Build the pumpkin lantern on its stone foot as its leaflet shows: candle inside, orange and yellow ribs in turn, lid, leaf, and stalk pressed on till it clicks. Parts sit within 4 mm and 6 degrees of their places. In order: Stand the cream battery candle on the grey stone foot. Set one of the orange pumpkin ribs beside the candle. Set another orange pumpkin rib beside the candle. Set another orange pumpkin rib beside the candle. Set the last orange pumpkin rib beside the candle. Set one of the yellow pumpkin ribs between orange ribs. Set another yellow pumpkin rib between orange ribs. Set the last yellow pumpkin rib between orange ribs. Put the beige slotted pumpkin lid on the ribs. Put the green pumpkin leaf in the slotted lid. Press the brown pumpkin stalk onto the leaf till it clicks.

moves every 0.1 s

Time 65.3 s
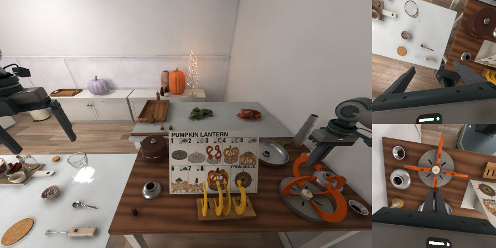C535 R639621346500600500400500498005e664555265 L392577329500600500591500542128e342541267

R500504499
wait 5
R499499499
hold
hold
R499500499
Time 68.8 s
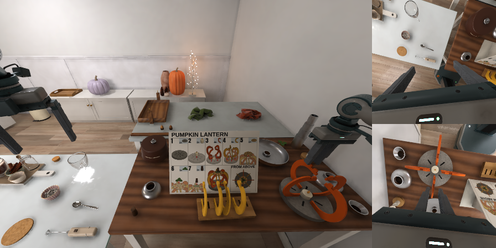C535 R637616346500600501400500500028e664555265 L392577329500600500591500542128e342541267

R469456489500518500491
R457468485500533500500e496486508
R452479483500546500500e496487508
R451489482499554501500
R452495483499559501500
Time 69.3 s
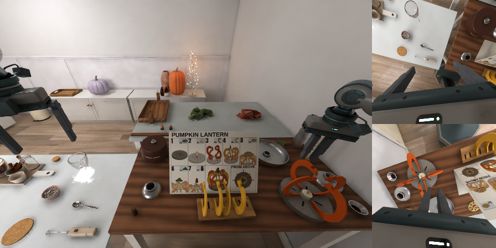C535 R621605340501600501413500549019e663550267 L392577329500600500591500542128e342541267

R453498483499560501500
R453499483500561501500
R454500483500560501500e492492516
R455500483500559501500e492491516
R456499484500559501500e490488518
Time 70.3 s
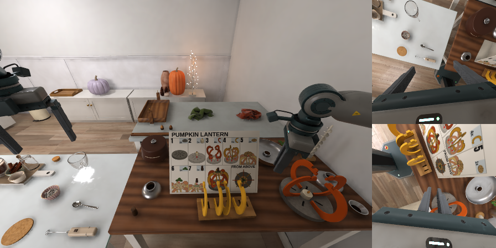C535 R585605328501600500554500584019e656543281 L392577329500600500591500542128e342541267

R456499484500559501500e480484527
R456499484500558501500e477481528
R452503482500556501500
R447507481500553501500
R449517481500541501500
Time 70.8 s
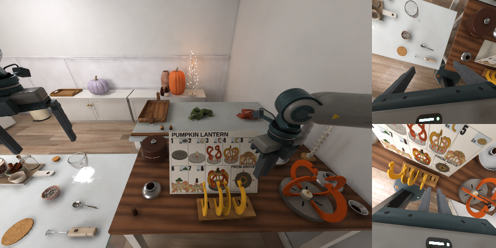C535 R566607322500600500598500522019e647536292 L392577329500600500591500542128e342541267

R456526483500527500500
R470529488
R483526493
R494518496500502501500
hold
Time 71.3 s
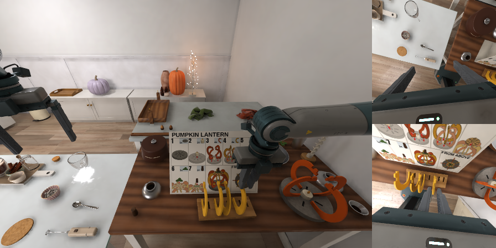C535 R556616318501600500600499505019e638538303 L392577329500600500591500542128e343541267

hold
hold
hold
hold
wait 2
R502499499
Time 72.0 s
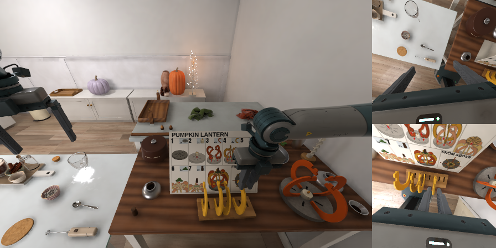C535 R556617318500600500600500505019e638539303 L392577329500600500591500542128e343541267

hold
hold
hold
R501506499
R501513499e498507503
R501523499e499512504
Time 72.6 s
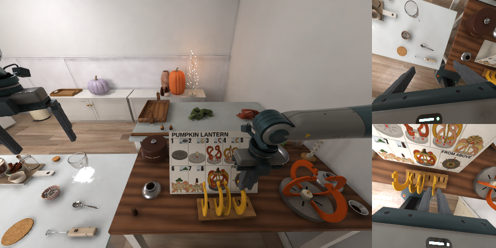C535 R556619318500600500600500505019e639540303 L392577329500600500591500542128e343541267

R501527499e498515505
R501527499e498516505
R500522498
R501514498
hold
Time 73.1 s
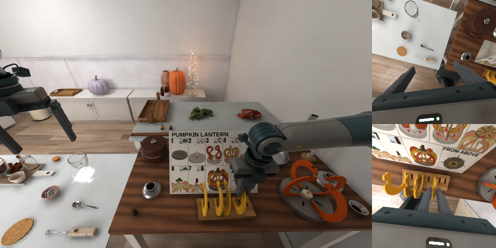C535 R556628318500600500600500505019e638545305 L392577329500600500591500542128e343541267

hold
hold
R500499499500500500481
hold
hold
R501499499
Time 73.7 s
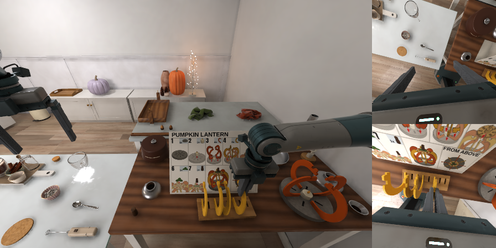C535 R556628318500600500600500505005e638546305 L392577329500600500591500542128e343541267

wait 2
R501494499
R501486499
R501472499
R501457499
R501438499e501463489
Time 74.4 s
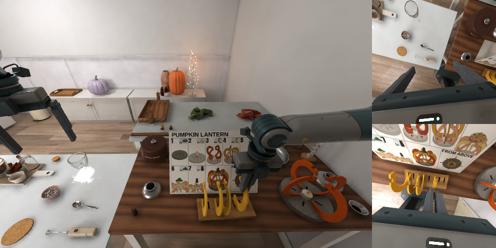C535 R556619318500600500600500505005e639542304 L392577329500600500591500542128e343541267

R501423499e500454485
R504413499e502451480
R508410498499499500500e502455477
R516409498499497500500e506461473
R525411498499494500500e510468470
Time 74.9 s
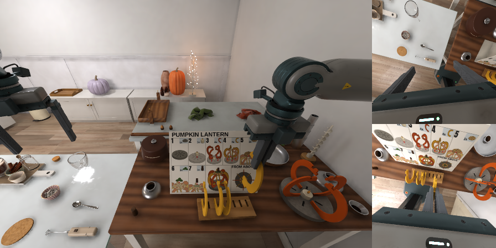C535 R559585318500600500600500506005e640524295 L392577329500600500591500542128e343541267

R537417499500490500500e516478466
R549426499500486500500e520488465
R563439499500484500500e526500461
R575451499499482499500e529502455
R585465499499482499500e531504447
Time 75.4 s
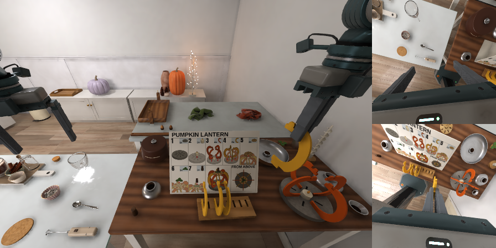C535 R580559319499600500597501526005e649519280 L392577329500600500591500542128e343541267

R590476499500481499500e529502442
R593488499500481499500e528507442
R594498500500481499500e525511446
R594509500500481499500e523522455
R592519500500481498500e522532463
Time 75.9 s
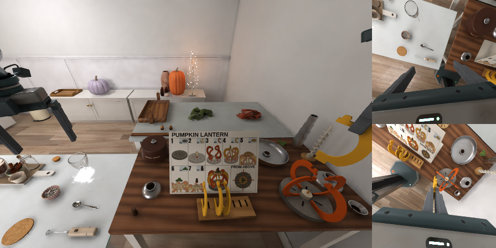C535 R616555320498600500587502550005e660522258 L392577329500600500591500542128e342541267

R588533500500481498500e521541469
R581545500500482498500e519544472
R570560500500483499500e517546472
R557572499500485499500e514544474
R543582499500489499500
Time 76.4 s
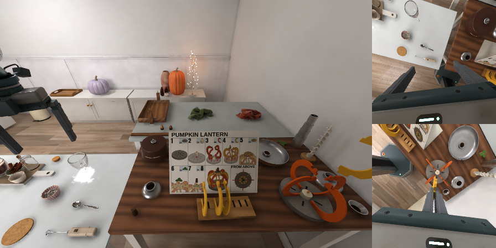C535 R644576320499600499573501569005e667539246 L392577329500600500591500542128e342541267

R530588499
R519591499501497498500
R511589498501499499500
R505581498
R502569498
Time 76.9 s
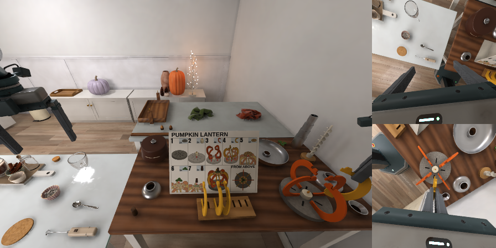C535 R651610320500600499570500572005e670553239 L392577329500600500591500542128e342541267

R500551498
R500534498
R499518499
R500508499
hold
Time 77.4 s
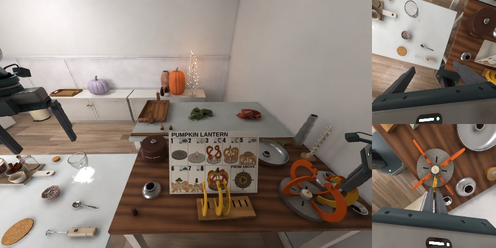C535 R651622320500600500570500572005e670556237 L392577329500600500591500542128e342541267

hold
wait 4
R498498499
hold
hold
hold
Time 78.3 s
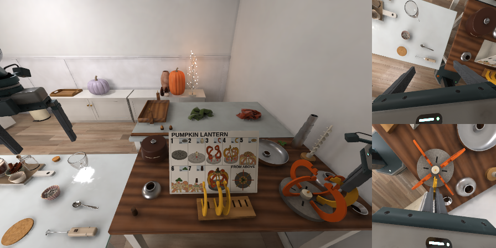C535 R650622320500600500570500572005e670556237 L392577329500600500591500542128e342541267

hold
R499500499
R499503498
R498504498
R499505498
R499504499
